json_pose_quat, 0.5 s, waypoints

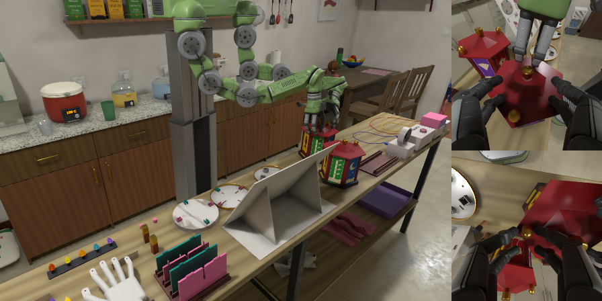R 523 142 172, 17 -1 -99, 9 100 0, 25, tips 19 -21 146, 18 20 146, -18 20 146, -18 -21 147. L 521 251 180, 5 -82 -57, -100 -7 0, 80, tips 19 48 147, 18 -48 146, -18 -48 147, -18 48 147. Base. Camera 929 -1107 709, -53 71 -46, 80 60 0
{"right": {"position": [0.523, 0.142, 0.172], "rotation": [0.084, 0.047, 0.995, -0.003], "gripper": 0.025, "thumb": [0.019, -0.021, 0.146], "index": [0.018, 0.020, 0.146], "middle": [-0.018, 0.020, 0.146], "ring": [-0.018, -0.021, 0.147]}, "left": {"position": [0.521, 0.251, 0.180], "rotation": [0.316, 0.646, -0.606, 0.339], "gripper": 0.080, "thumb": [0.019, 0.048, 0.147], "index": [0.018, -0.048, 0.146], "middle": [-0.018, -0.048, 0.147], "ring": [-0.018, 0.048, 0.147]}, "base": [0.000, 0.000, 0.000]}

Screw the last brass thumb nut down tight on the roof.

{"right": {"position": [0.516, 0.159, 0.172], "rotation": [0.076, -0.478, 0.874, 0.044], "index": [0.018, 0.021, 0.146]}, "left": {"position": [0.520, 0.251, 0.176], "rotation": [0.317, 0.646, -0.606, 0.338], "middle": [-0.018, -0.049, 0.147], "ring": [-0.018, 0.049, 0.147]}}
